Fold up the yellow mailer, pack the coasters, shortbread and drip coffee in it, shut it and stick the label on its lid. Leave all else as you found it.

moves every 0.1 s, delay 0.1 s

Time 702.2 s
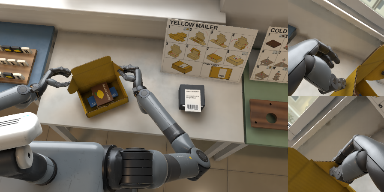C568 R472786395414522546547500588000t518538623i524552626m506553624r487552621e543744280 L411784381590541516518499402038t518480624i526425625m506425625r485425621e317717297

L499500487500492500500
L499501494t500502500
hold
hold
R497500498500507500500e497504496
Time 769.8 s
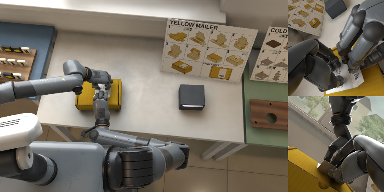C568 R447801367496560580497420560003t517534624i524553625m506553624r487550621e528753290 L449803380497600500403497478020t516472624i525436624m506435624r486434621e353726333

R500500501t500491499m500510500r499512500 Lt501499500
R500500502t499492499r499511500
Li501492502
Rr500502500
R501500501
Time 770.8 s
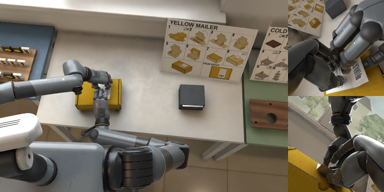C568 R447801368496560580497420560021t517526624i525564625m506564624r486564621e528753290 L449803380497600501403497478020t517472624i525435625m506435625r486434621e353726333

R500501500 L498509500499500498500
R500500498t499501500
R500500497 Lm500499500
R501499495t499502500
R501499495 Lt499500500
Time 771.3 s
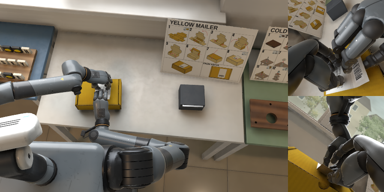C568 R447801367496560580497420560021t517526624i525564625m506564624r486564621e528753290 L449803380500600500402500478020t517472624i525434625m506436625r486434621e353726332

R500499496500499501500t499503499 Li501493501
L498508500500499501500
Rt500504499 Li501494501
L498508500
hold
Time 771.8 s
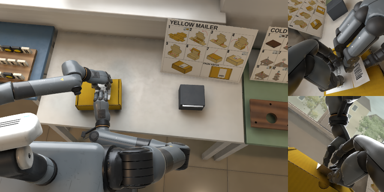C568 R447801366495560580497420560020t516527624i525564625m506564624r486564621e529753289 L449803380500600500403500478021t517471623i525433625m506435624r486434621e352727332

R500500497t500503499 Li500495500
R500500496t501502499
R500500496 Li500496500
Li500498501m500499501
R499499497t500502499 Li500500501
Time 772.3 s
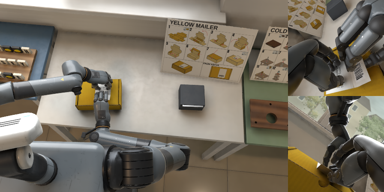C568 R447801365495560580497420560019t517528624i525564625m506564624r486564621e529753288 L449803380499600500403499477022t517472623i526431625m506435624r486434621e353727332

hold
Rt500502499 Li500501501
hold
R500499497 Li500501500m500498501
R500499495 Lt499499500i500501500
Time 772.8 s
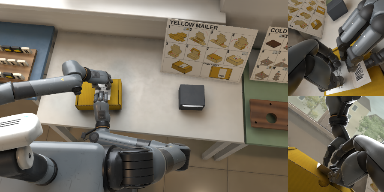C568 R447801365495560580497420560019t517528623i525564625m506564624r486564621e529753288 L450803380500600500403500478021t517472624i525433625m506435625r486434621e353727332

R499498493 Li500501499
R499497491 Li500502499
R499496489t500501499
R499495487 Li500501500m500497501
R501495488t500500501 Lt499500500
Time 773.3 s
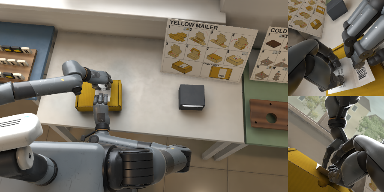C568 R447800361495560580497420560018t517529623i525564625m506564624r486564621e530753287 L449803380499600501403500477019t517471623i525435624m506436624r486434621e353727332

R501496490t500500501
R500497493
R500499497 Lt499501500
Lm500497501
hold
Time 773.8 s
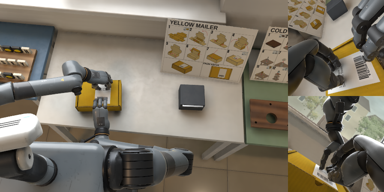C568 R447798356495560580497420560018t517529623i525564625m506564624r486564621e532752284 L449803380500600501403500477019t517471623i525435625m506435624r486434621e353727332

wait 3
R500501502 Lt499502501
hold
R500500502 Lm500497502
hold
hold
R506494491e508495498
R514488482 L497507500
R526487486499498500500 L497501499t498503500
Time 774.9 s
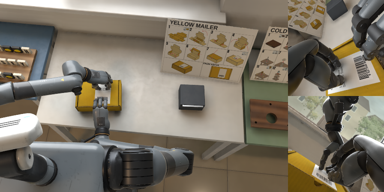C568 R448797355495560580497420560018t517529623i525564625m506564624r486564621e533751284 L449803380499600501403500477019t517471624i525435625m506435624r486434621e353727332

R537488496499497500500 L497495497499499500500
R543489502499497500500 L499493491t500501500
R545488502498496500500e534458499 L499494485t501499500m500501499
R546487502498496499500e532454499 L499500483m500502499
R545488503499496499500e527454497 L499506486m500502499
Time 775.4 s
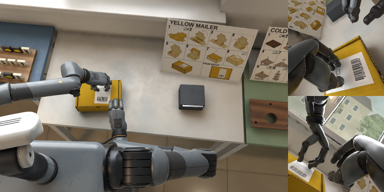C568 R468790352490562578494422562018t517529623i525564625m506564624r486564621e551734281 L448801376499600500403499477023t516473624i525435625m506433626r486434621e349727330

R545489503499496499500 L500511492
R542489503499497500500 L500513498
R526493502499499500500 L500509499
L498508499t500498500
L498501498
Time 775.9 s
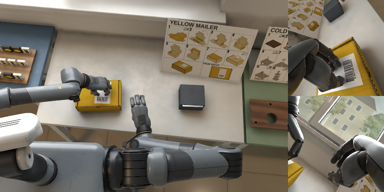C568 R489784352486564575489423563018t517529623i525564625m506564624r486564621e562712278 L449803373499600501403500477021t516473624i525435625m506436624r486434621e349729329

R500501502500500500500 L498495496
L500493490
L500495485
L500501486
L500506491
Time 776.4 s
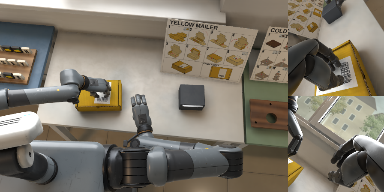C568 R489784353486564575489423563018t517529623i525564625m506564624r486564621e562712278 L448802369499600500403499476020t517471624i525435625m506435625r486434621e346729327

L500511495t500501500
L500512498
L499509499
R500501500
hold
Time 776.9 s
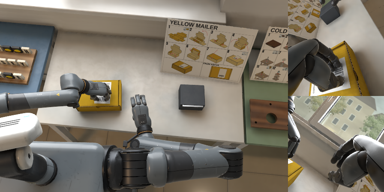C568 R489784352486564575489423563018t517529623i525564625m506564624r486564621e562712278 L448804366499600501403500477020t516472624i525435625m506436624r486434621e347731326

Lt501499500
L498509499499500501500
L499509499499500505500m500498501
L499509499499500509500
L498508499
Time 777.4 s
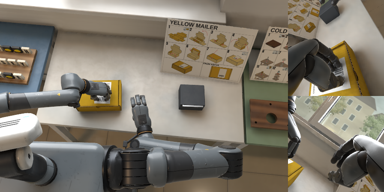C568 R489784352486564575489423563018t517529623i525564625m506564624r486564621e562712278 L449804366497600501403497477019t517472624i525436624m506436624r486434621e348731326

L497509499i500498501m500497501
L496509499499500502500m500496501
Li500497501
Rt500497500i500503500m500504500r500503500 L496507499t500503500i501494501m500493501r500498500
R503498500t500491500i501509500m500509500r499509500 L498497500t500509500i501487501m500487501r499492500
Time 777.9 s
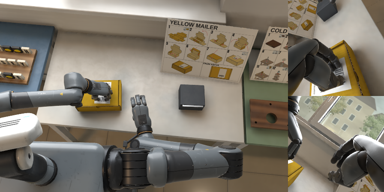C568 R489784352486564575489423563018t517529623i525564625m506564624r486564621e562712278 L449804366492600500403493477019t517471624i525436624m506436624r486434621e349730328

R506496499t500486500i501514500m500514500r499511500 L499484500500500501500t500514500i502480501m500482501r499487500
R508494498t500483500i502517500m500517500r499512500 L497472501501500499500t500517500i502479500m500479500r499485500
R507494497t500487500i501513500m500513500r499513500 L490467500t500513500i501489500m500489500r499487500
R507494497 L479468500i500497500m500497500
R507494497 L470472502500499499500i500502500m500502500e472474494
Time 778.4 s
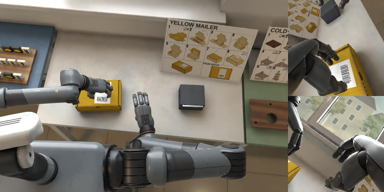C568 R492782352486564575489423563053t517512624i527582625m506582624r485579621e563708277 L447793366492600501403493476059t517488624i527413625m506413625r484418622e345726328

R507495497 L461480505500497498500
R506495498t500499500 L454488506499495498500
R504497499 L451493506499495498500
L450493507500495498500
L450493508500494498500
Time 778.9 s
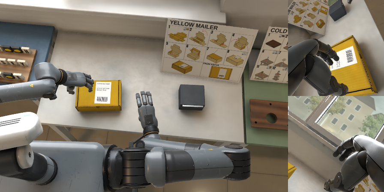C568 R496779351486564575489423564060t517508624i527584625m506585624r484585621e564703276 L425783369496600500405496471060t517492624i527415625m506415625r484415621e327713319

R500500500 L451493507499494499500
L451493507500495499500
L454493507500495498500
L472496505
L491499502
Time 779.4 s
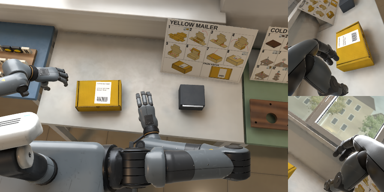C568 R496779351486564575489423563060t517508624i527584625m506585624r484585621e564703276 L398779373500600500408500461060t517492624i527415625m506415625r484415621e316699306

hold
hold
L500500500500499500500
hold
R500499498 L500500499500500500500
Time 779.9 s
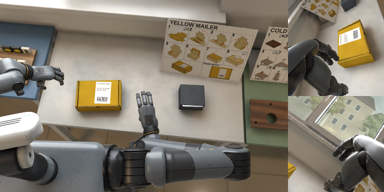C568 R496779351486564575489423563060t517508624i527584625m506585624r484585621e564703276 L396779373500600500408500460060t517492624i527415625m506415625r484415621e315698305

hold
hold
R500500500
hold
hold
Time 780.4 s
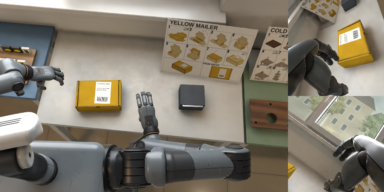C568 R496779350486564575489423563060t517508624i527584625m506585624r484585621e564702276 L396779373500600500408500460060t517492624i527415625m506415625r484415621e315698305

hold
hold
hold
hold
hold
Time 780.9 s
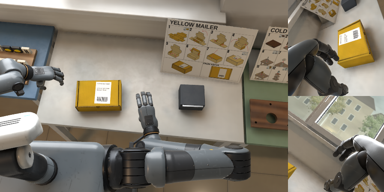C568 R496779350486564575489423563060t517508624i527584625m506585624r484585621e564702276 L396779373500600500408500460060t517492624i527415625m506415625r484415621e315698305

done
